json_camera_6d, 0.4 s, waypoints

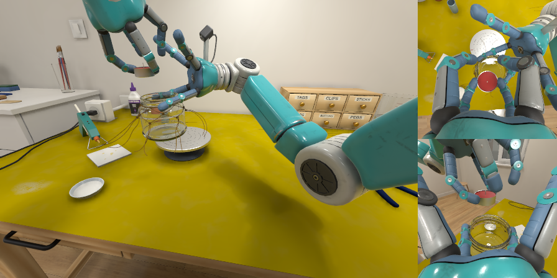R -103 -124 344, -89 18 -42, -35 32 88, 126, tips 0 -105 99, 103 0 101, 0 72 124, -65 0 128. L -121 -156 326, 16 41 90, 81 -57 12, 49, tips 0 31 123, 31 0 123, 0 -31 123, -32 0 123. Camera 282, 0 -90 -43
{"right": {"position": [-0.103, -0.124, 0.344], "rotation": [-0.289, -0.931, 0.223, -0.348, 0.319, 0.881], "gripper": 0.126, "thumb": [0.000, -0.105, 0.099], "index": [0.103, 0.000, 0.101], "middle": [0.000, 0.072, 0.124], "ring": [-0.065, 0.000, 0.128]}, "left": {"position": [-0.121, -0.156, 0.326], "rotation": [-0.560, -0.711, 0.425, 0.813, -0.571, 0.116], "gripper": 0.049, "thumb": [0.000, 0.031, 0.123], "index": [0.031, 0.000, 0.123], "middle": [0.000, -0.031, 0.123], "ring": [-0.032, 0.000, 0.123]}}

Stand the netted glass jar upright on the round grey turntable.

{"right": {"position": [-0.103, -0.124, 0.344], "rotation": [-0.289, -0.931, 0.222, -0.348, 0.318, 0.882], "gripper": 0.126, "thumb": [0.000, -0.104, 0.099], "index": [0.103, 0.000, 0.101], "middle": [0.000, 0.053, 0.129], "ring": [-0.055, 0.001, 0.130]}, "left": {"position": [-0.118, -0.155, 0.331], "rotation": [-0.560, -0.711, 0.425, 0.813, -0.571, 0.116], "gripper": 0.035, "thumb": [0.000, 0.031, 0.123], "index": [0.032, 0.000, 0.123], "middle": [0.000, -0.012, 0.116], "ring": [-0.012, 0.000, 0.116]}}
